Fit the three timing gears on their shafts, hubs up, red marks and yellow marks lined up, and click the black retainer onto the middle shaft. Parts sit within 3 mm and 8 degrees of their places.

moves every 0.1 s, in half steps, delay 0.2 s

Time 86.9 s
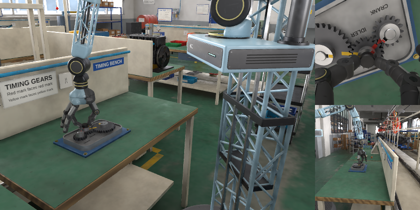C521 R418629524500600500414500448023t500476675i530595676m500522677r470595676e456451521

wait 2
Rt500515495m500477491
R500498500t500505498m500492497
Rt500499500m500501500
R502496499
R500492500t500499500
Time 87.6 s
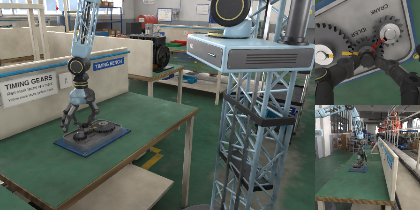C521 R418629524500600500414500448024t500475676i530595676m500522677r470595676e456451521

R500488500m500500499
R502472499t500497500m500502500
R504456499t500493500i500510495m500506500r500510495
R504432494t500490500i500518490m500510501r500517491
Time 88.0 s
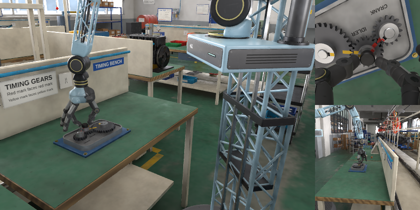C521 R418627524500600500415500448027t500474676i530595676m500524677r470595676e456449521

R509414489t500488500i500520489m500512501r500520488
R519404479t500487500i500516489m500513500r500516489
R530404469t500487500i500513490m500513500r500513490
R539416458t500488500i500509492m500512500r500510492
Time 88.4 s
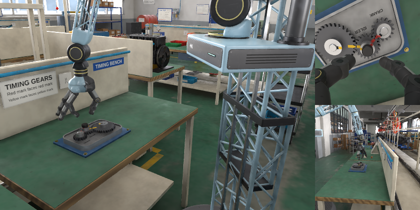C521 R419612523499600500415499448047t500464676i530613667m500534678r470612667e462438520

R543432452i500507494
R541454457
R533472466r500502498
R519488481r500501499
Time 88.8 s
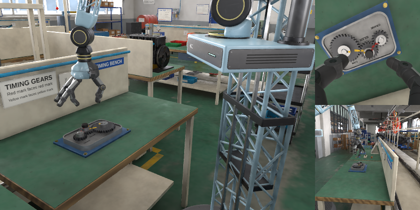C521 R427596514499600500415499448072t500452676i530623658m500547678r470623658e471421514

hold
R499500498
hold
hold
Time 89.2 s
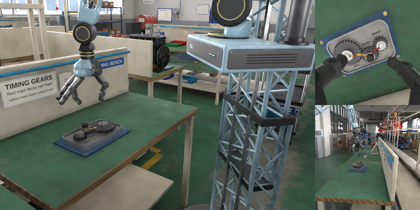C521 R431594511500600500414500448074t500450676i530624657m500548678r470624657e474417510

hold
hold
hold
hold
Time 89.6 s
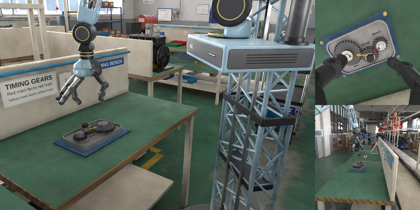C521 R431594511500600500414500448074t500450676i530624657m500548678r470624657e474417510

hold
hold
hold
hold
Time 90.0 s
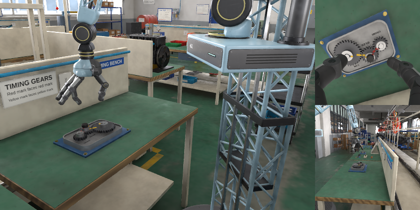C521 R431594511500600500414500448074t500450676i530624657m500548678r470624657e474417510

done
